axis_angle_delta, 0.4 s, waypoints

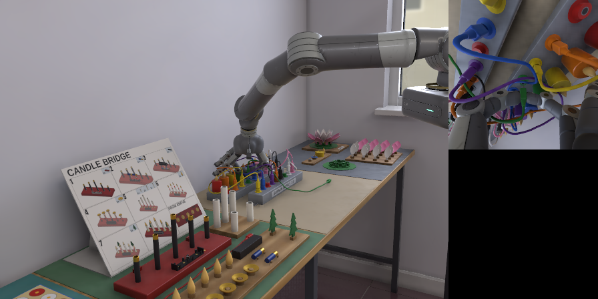R 550 -499 73, -2 -35 -94, 98 -18 5, 5, tips 0 -15 157, 30 123 158, 0 13 159, -30 123 158. Base. Camera 798 1182 570, -9 -97 -23, -99 10 -4

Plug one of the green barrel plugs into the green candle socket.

position: 0.1 0.1 -0.8; rotation: -0.35 -0.02 0.94 2.3; gripper: 0.0; thumb: 0.0 1.8 -1.2; index: 0.0 0.3 -0.3; middle: 0.0 -3.0 -2.1; ring: 0.0 0.4 -0.4
base: 0.0 0.0 0.0
